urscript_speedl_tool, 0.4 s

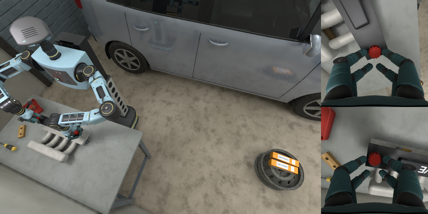R -943 975 446, 0 100 0, 99 0 -13, 32, tips 18 -24 131, 19 24 131, -19 18 130, -19 -19 130. L -619 975 335, 0 100 0, 70 0 72, 30, tips 19 23 131, 19 -23 131, -19 -11 127, -19 12 127. Base. Camera 1950, -6 88 47, 100 6 0

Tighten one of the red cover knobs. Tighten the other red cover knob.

speedl(in_tool([0.017, 0.036, 0.001, 0.00, 0.01, -2.19]), a=5) # right
rq_move(185) # right
set_thumb([0.000, 0.000, 0.000]) # right
set_index([0.000, 0.000, 0.000]) # right
set_middle([0.000, 0.003, 0.000]) # right
set_ring([0.000, -0.004, 0.001]) # right
speedl(in_tool([0.014, 0.037, 0.001, 0.01, 0.00, -2.20]), a=5) # left
rq_move(188) # left
set_thumb([0.000, 0.000, 0.000]) # left
set_index([0.000, 0.000, 0.000]) # left
set_middle([0.000, -0.014, 0.006]) # left
set_ring([0.000, 0.015, 0.006]) # left
set_base([0.000, 0.000, 0.000])
